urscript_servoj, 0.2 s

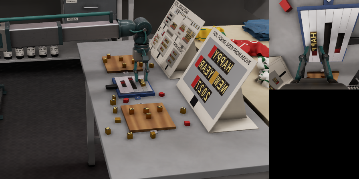R joints -1 91 178 212 0 -91 -88, 900 13 40, 0 0 -100, -100 2 0, 27. Torso joints 561. Base. Camera 482 -1742 808, 20 89 -42, 98 -21 2
servoj([-0.0152, 1.5908, 0.178, 0.212, -0.0013, -1.5880, -1.5391])
rq_move(183)
set_torso([0.561])
set_base([0.000, 0.000, 0.0000])

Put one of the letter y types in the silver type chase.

servoj([-0.0128, 1.6086, 0.178, 0.212, -0.0013, -1.6055, -1.5328])
